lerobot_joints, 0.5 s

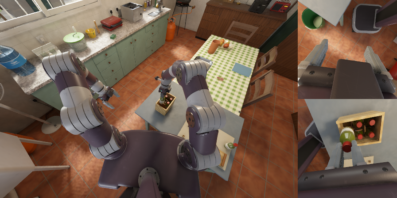R joints -17 37 23 82 -1 38 138, 484 -60 270, -1 -1 -100, 86 -51 0, 23. L joints 33 21 32 97 24 48 -150, 361 302 306, -5 -40 -92, -99 14 0, 94. Torso joints 872. Base. Camera 12 10 953, 52 6 -85, 11 -99 0
{"right_j1.pos": -17.0, "right_j2.pos": 37.4, "right_j3.pos": 23.3, "right_j4.pos": 82.1, "right_j5.pos": -0.7, "right_j6.pos": 37.8, "right_j7.pos": 138.2, "right_grip.pos": 25, "left_j1.pos": 32.8, "left_j2.pos": 21.0, "left_j3.pos": 32.2, "left_j4.pos": 97.3, "left_j5.pos": 24.3, "left_j6.pos": 47.7, "left_j7.pos": -150.1, "left_grip.pos": 100, "t1.pos": 871.9, "forward.pos": 0.0, "left.pos": 0.0, "turn_left.pos": 0.0}

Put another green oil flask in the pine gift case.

{"right_j1.pos": -17.9, "right_j2.pos": 38.3, "right_j3.pos": 22.8, "right_j4.pos": 80.8, "right_j5.pos": -0.4, "right_j6.pos": 38.4, "right_j7.pos": 138.9, "right_grip.pos": 0, "left_j1.pos": 32.8, "left_j2.pos": 21.1, "left_j3.pos": 32.2, "left_j4.pos": 97.3, "left_j5.pos": 24.3, "left_j6.pos": 47.8, "left_j7.pos": -150.1, "left_grip.pos": 100, "t1.pos": 872.0, "forward.pos": 0.0, "left.pos": 0.0, "turn_left.pos": 0.0}
